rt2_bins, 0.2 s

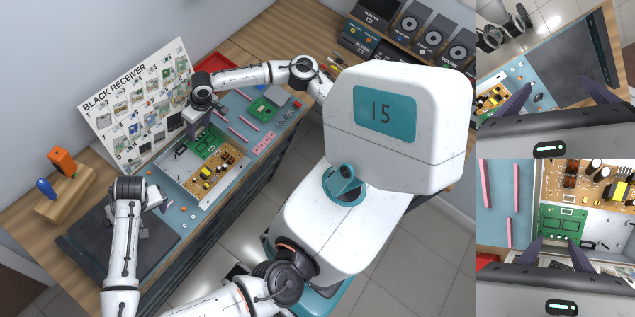R 561 -65 50, 0 0 -100, -5 100 0, 65. L 428 313 144, 8 -2 -100, 30 95 0, 128. Base. Camera 108 455 1109, 23 -44 -87, -75 -65 14

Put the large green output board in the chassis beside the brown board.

0 128 128 128 128 128 128 95 128 128 128 128 128 128 0 128 128 128
